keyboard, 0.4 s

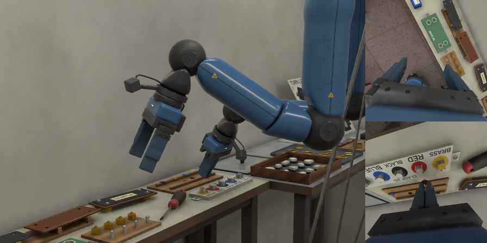R 63 441 1773, -39 87 30, -62 0 -79, 7. L -84 272 1218, -42 91 -4, -27 -8 96, 94. Base. Camera 504, 0 16 99, 100 1 0

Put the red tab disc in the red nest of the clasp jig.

R> d17 f5 s4 q2
